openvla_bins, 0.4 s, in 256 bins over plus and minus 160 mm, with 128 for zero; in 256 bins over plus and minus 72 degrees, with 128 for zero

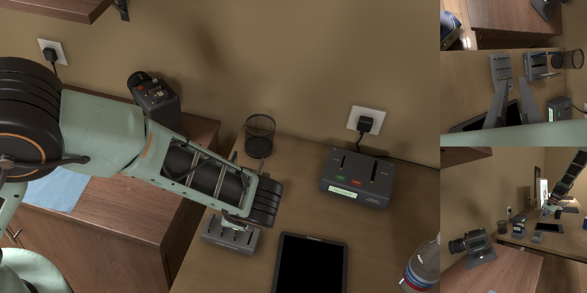R 20 131 914, -16 18 97, 23 -95 22, 17. Camera 912, -1 -67 -74

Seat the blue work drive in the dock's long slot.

115 80 166 151 132 178 53
